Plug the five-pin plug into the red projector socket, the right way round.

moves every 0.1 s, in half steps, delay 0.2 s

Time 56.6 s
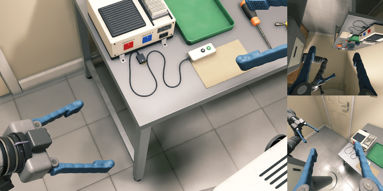C563 R552643354420558518523502597124e645668378 L485683318571556542452496588124e421721257

hold
L501502506497498501500
L505508513496496502500
L511516529491490503500
L520526549485482504500
L528538569479474505500
L534548586476468508500e473448537
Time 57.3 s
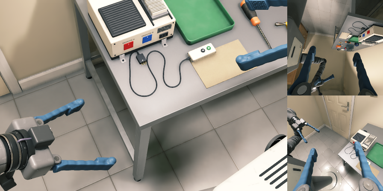C563 R552643354420558518523502597124e645668378 L485685321570558542450497587124e421720257

L537556595474464509500e473440554
L539558599474462509500e480442576
L539560599474458509500e493458599
L541560597477458509483
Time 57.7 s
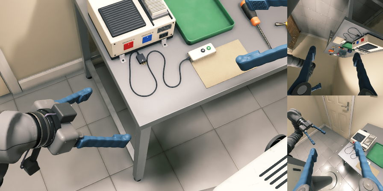C563 R552643354420558518523502597124e645668378 L491692334560567543436507577124e416711263

L541562597477456509500
L542564596480456508464
L540564595482454509500
L541566593483454510460
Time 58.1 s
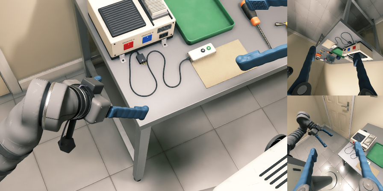C563 R552643354420558518523502597124e645668378 L497703351545577545420514558124e416705281

L540568595483454510473
L540570595486454510471e555482605
L538572593486454510500e551466597
L536574589489452509492e548450590
